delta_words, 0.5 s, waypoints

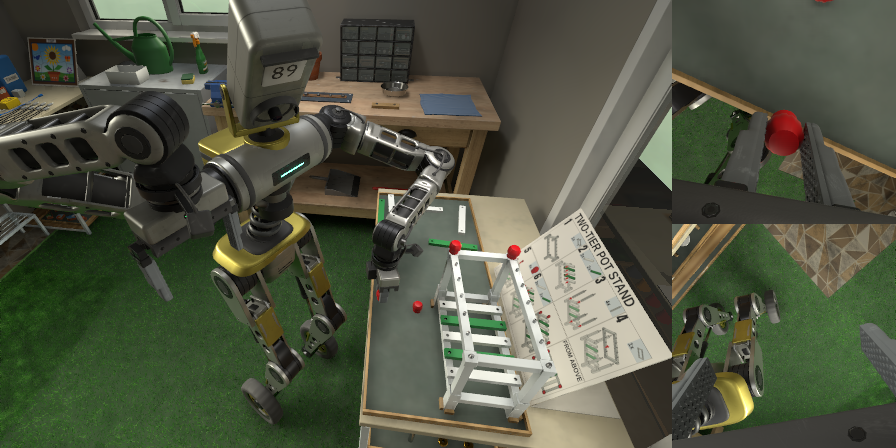R -195 370 340, 0 100 0, -62 0 -78, 110. L 117 754 586, 0 100 -1, 11 -1 -99, 27. Base. Camera 844, -1 66 76, 100 1 0

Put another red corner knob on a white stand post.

R right 0 L right 41 up 95 away 16 ccw 52 close 26 B500500500
